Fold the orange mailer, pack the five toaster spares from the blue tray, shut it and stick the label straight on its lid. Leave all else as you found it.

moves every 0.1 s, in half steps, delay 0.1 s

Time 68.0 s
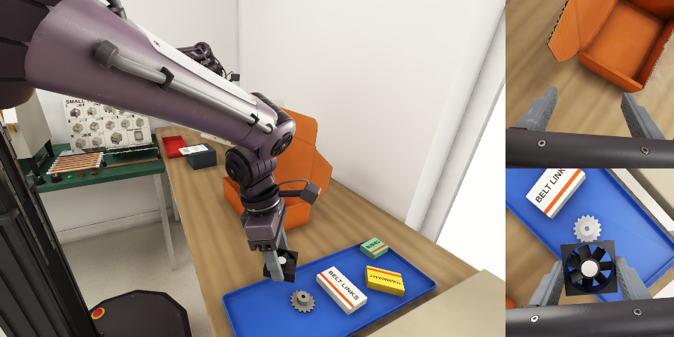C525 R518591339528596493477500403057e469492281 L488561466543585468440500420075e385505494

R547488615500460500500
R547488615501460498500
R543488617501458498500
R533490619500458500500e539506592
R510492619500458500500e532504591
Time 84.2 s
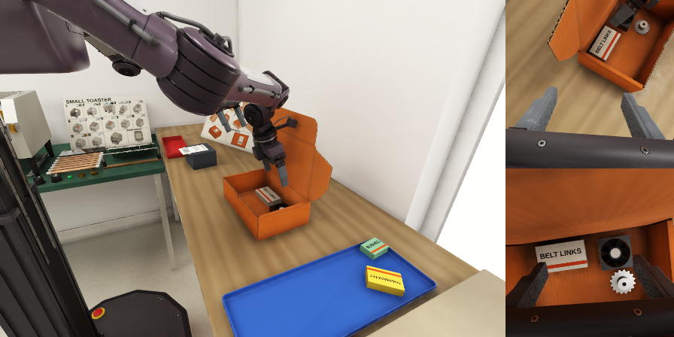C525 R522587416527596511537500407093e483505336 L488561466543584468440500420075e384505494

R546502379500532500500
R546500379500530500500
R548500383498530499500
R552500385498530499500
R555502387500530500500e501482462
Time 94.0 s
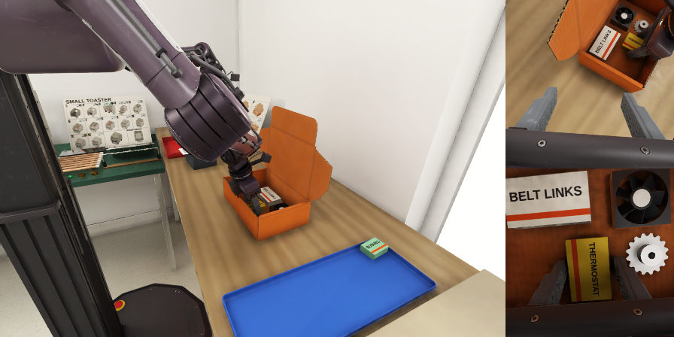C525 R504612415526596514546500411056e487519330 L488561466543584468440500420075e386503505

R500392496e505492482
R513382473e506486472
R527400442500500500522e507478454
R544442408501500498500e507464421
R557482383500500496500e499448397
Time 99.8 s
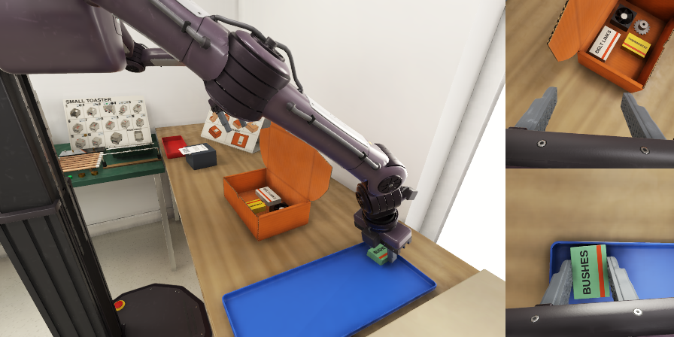C525 R585612366536591521550500413039e499506330 L488561466543584468440500420075e386503505

R493428496
R483432498e498474442
R455438494e485474423
R431444489
R407458483
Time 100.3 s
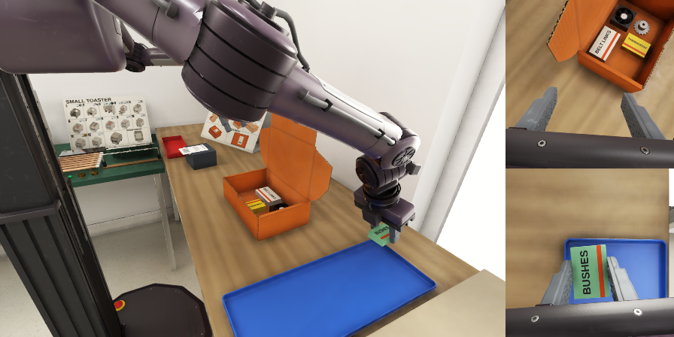C525 R580595365537591521550500413039e497500312 L488561466543585468440500420075e386503505

R387472481500502500500
R378482490
R378488506502502501500
R382494531502502501500e478486470
R391496554500502500500
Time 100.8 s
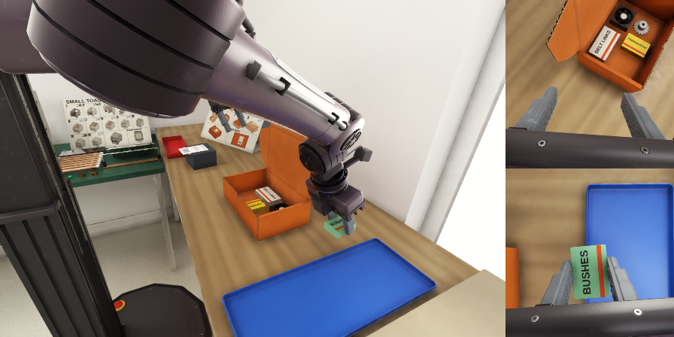C525 R550587362537591520549500413039e485494290 L488561465543584468440500420075e386503505

R398498569
R404500580500502500500
R416500591
R431498601
R439498608500502500500e514562578
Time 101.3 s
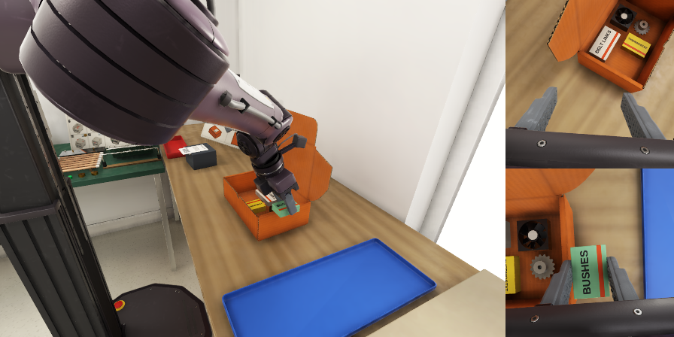C525 R523587381538591520547500412039e483501293 L488561466543584468440500420075e386503505

R442500610e510562590
R444500611e503562595
R442500610e494556599
R444504606500502500500e490546602
R444516602e493534601
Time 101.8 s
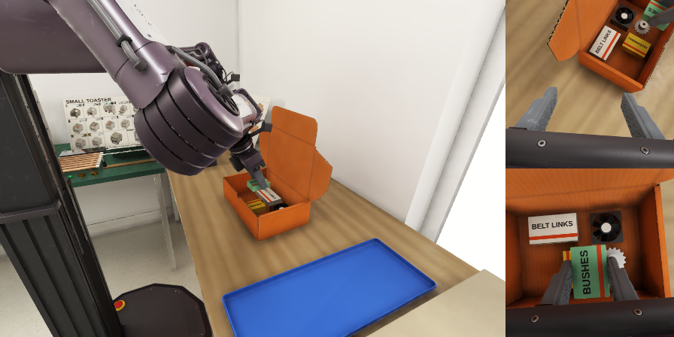C525 R505587415538591519546500411039e483520323 L488561466543584468440500420075e386503505

R459552575e507512579
R479592539e518494555
R494602511e516492538
R501588498503498499514e505496528
R501554494502498501511e500500516
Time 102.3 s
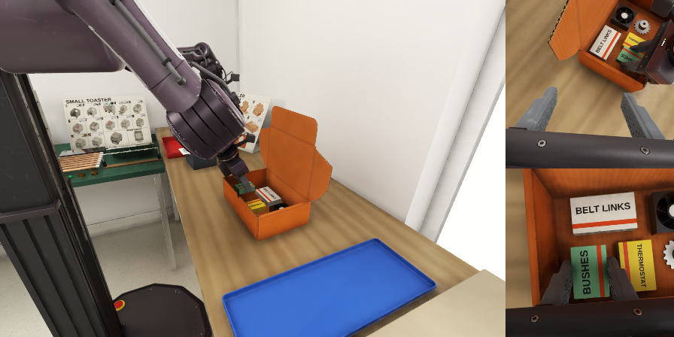C525 R497607430538591518545499411039e485521339 L488561466543584468440500420075e386503505

R501518494502500501500
hold
R500498496
R499456497
R499400497
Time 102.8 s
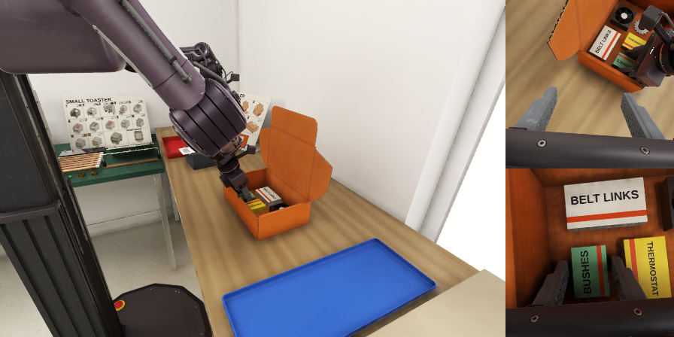C525 R498612429538591519545500411050e485521340 L488561466543584468440500420075e386503505

R510378482501490498500e499496452
R522382464503480499525e503488440
R541406438504466497500
R557436413505452496500
R565452399504446497500
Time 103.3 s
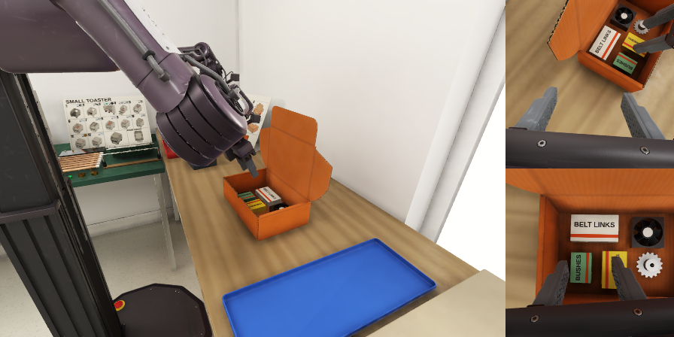C525 R502584422535590526558501419050e487517323 L488561466543584468440500420075e386503505

R566456397505444498500
R563458398506444497500
R561458397506446497500
R560458398506446497500
R563458398505446496500
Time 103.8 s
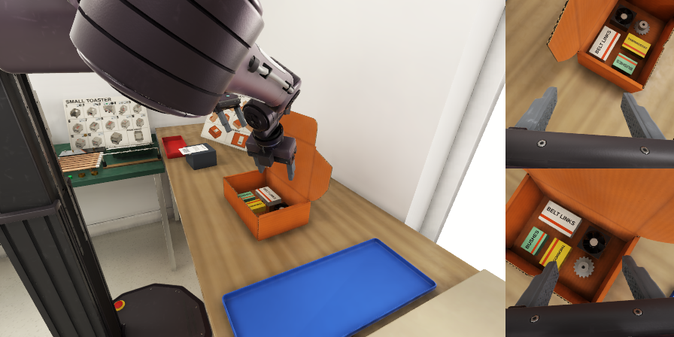C525 R522570392516587547593502464075e487488288 L488561466543584468440500420075e386503505

R561458397504450497500
R559458400505456498500
R538470434505472498500
R511488476
R496498498500498500500
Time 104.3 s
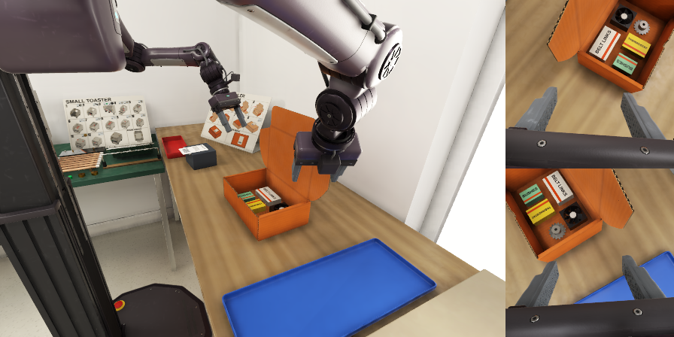C525 R537561369500584554600500501075e485479283 L488561466543585468440500420075e386503505

hold
R497500505 L499500502
R508492523499502502500 L530504496498498499500
R523484545501502503500 L568510492496494500500
R530490558502504501500e538524544 L575532484
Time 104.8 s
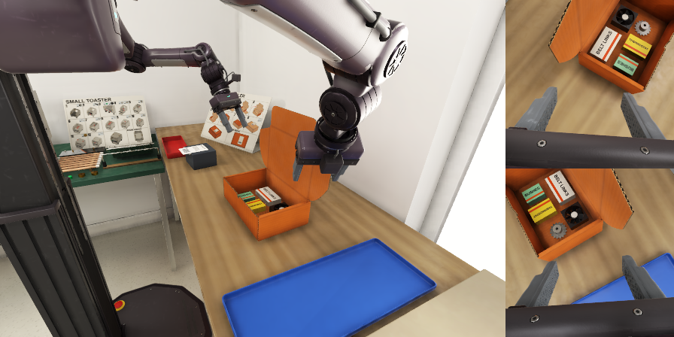C525 R538560372499584554600501501075e488482286 L493562465544584468441500419075e393506503

R526504560503504504500e535522544 L559556475497498501500
R512524552 L529544480
R500540541500502500460 L505514491501498498460
R494532524501502498460 L493500501501498498460
R493510508501500498460 L493498501500500500460
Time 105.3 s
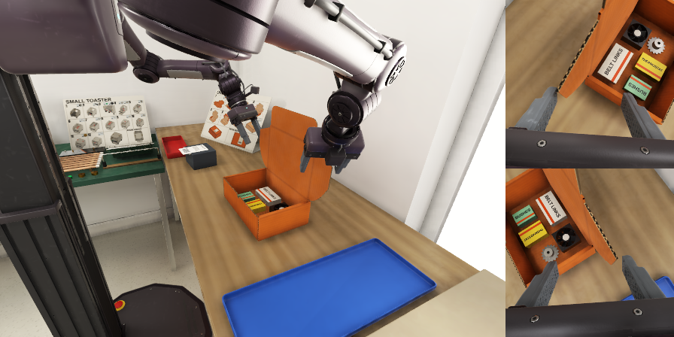C525 R543565385498584555600503499075e494487295 L505571461544584467443498418075e400512498

hold
R497500501500500500460 L500500500500500500460
R499500502500500500460 L500500500500500500460
R497498501500500500464 L498498499500500500463
L496498500
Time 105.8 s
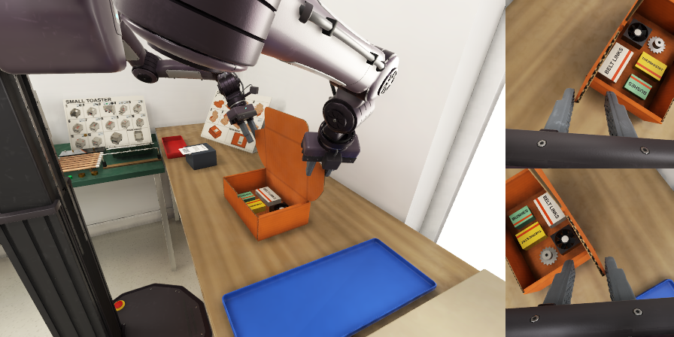C525 R543566387499584555600502498035e494488296 L504571461544584467443498418036e400512498

hold
hold
hold
hold
R501502494500504500500 L499500506500494500500
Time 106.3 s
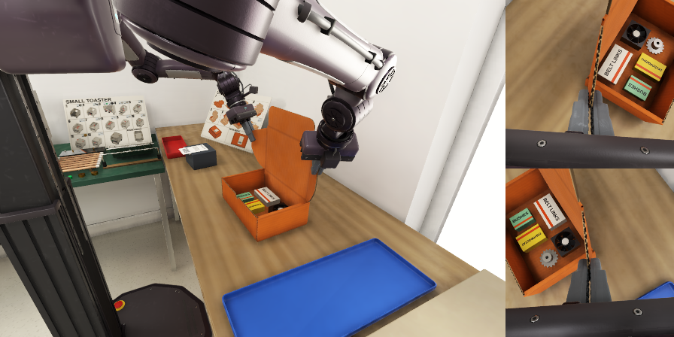C525 R542566387498583555600502499002e494488296 L504571460544583466442498419003e400512498

R489502496498530499500 L494500494502470501500
R474502497497560501500 L486500481503440499500
R462504499497576496500 L478504465503424495500
R455506503498578495500 L479506459505422491500
R461508504500566496500 L483508464504436489500e478522474
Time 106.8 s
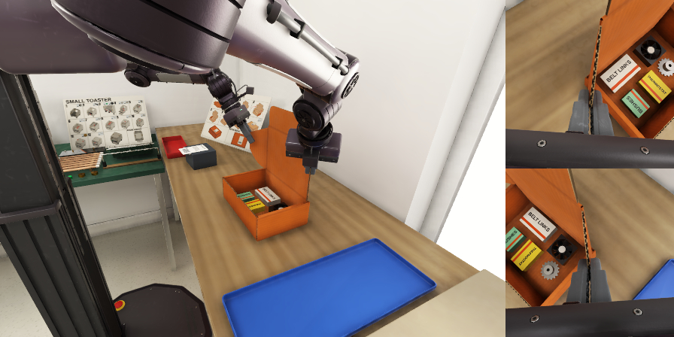C525 R538566388520583552593500463002e487488289 L502571456554583486476500403003e392516495

R472510505502548496500 L490508472502452488500e497502496
R477510505502540496500 L494510478502460488500e519494506
R477512505502538496500 L492510477502464488500e543492510
R477514505504532497500 L489514478501468485500
R476518503505526496500 L488516480502474483500
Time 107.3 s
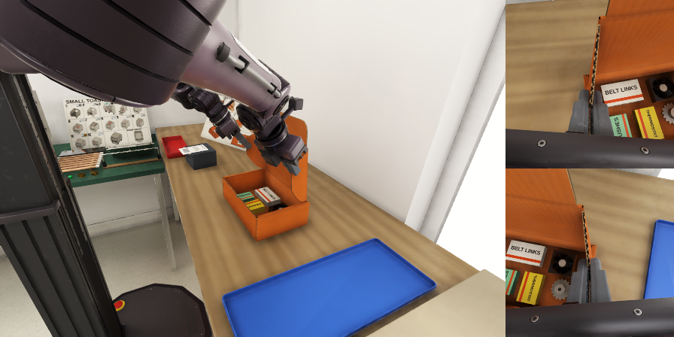C525 R529567390548579538565497424002e483493288 L499572448563575518524503403002e395517494

R476518503507524495500 L488518480504476484500
R477518501506522497500 L489518483503476486500
R487514499503514499500 L493514492502486492500
R494508499 L496508498
R497506501498502504500
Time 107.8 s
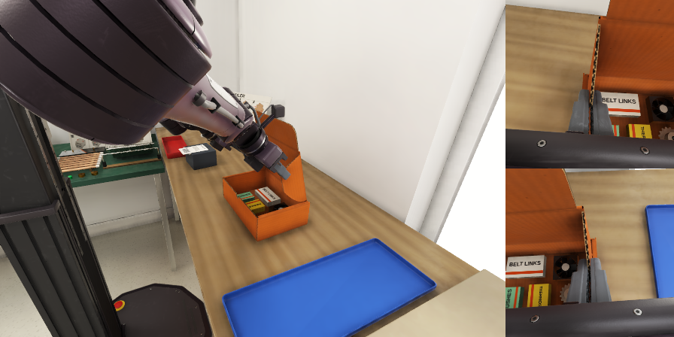C525 R524570390559574532548500412002e481498289 L497575443569564534544500410002e418514491

hold
hold
hold
Le475520491
Le455536478
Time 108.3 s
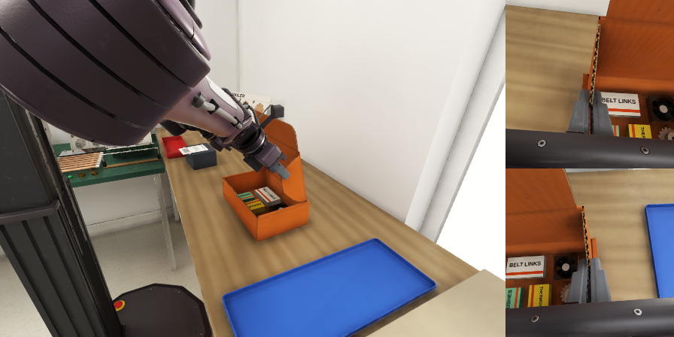C525 R524570390559574531547500412002e481498289 L497575443569564534544500410002e418514490

Le447542471
L497506501e447542468
L497506501499500502500e446540466
R498504499 Le446538461
L497504501e446534457
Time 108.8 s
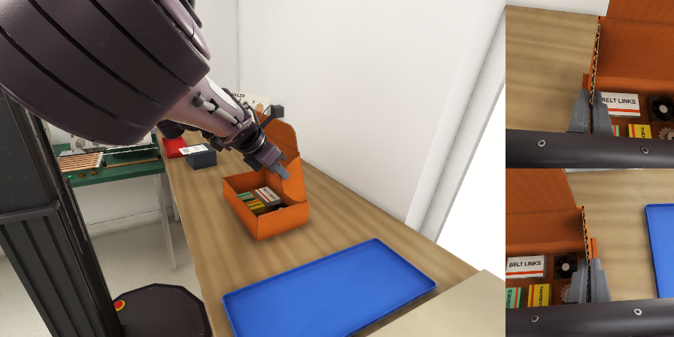C525 R524571390559574531547500412002e481498289 L497575443569564534544500410002e405524483

Le446532452
Le447530446
Le448526442
Le451522436
Le456518435
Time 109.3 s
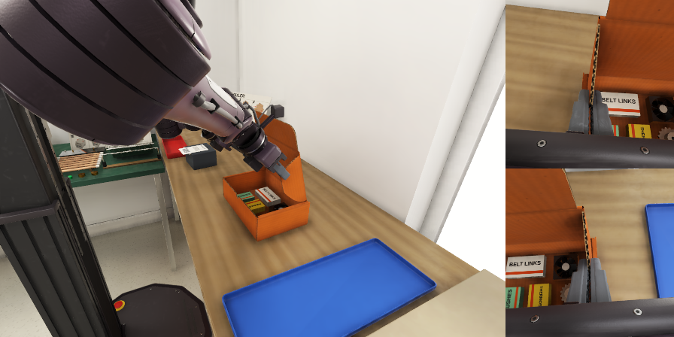C525 R524571390559574531547500412002e481498289 L497575443569564534544500410002e391532470

Le472512455
hold
hold
R496506500499502502500 L496506500500498500500
R485518499505506496500 L489520494506494485500
